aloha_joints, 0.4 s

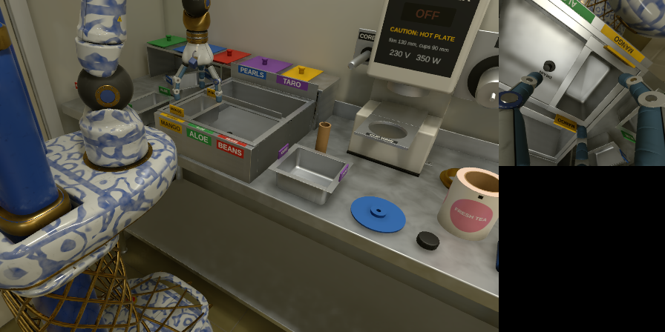R joints 34 6 39 129 -5 47 -84, 382 20 1021, -1 0 -100, -5 100 0, 123, tips 0 -72 148, 59 34 148, -59 34 149. Torso joints 576. Base. Camera -368 -646 1425, 70 44 -56, 56 -83 5
[0.589, 0.109, 0.684, 2.245, -0.093, 0.823, -1.469, 0.87, 0.000, -0.072, 0.148, 0.059, 0.034, 0.148, -0.059, 0.034, 0.149, 0.576, 0.000, 0.000, 0.000]

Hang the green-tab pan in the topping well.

[0.399, 0.180, 0.769, 2.203, -0.142, 0.823, -1.293, 0.95, 0.000, -0.076, 0.147, 0.066, 0.038, 0.146, -0.066, 0.038, 0.146, 0.576, 0.000, 0.000, 0.000]
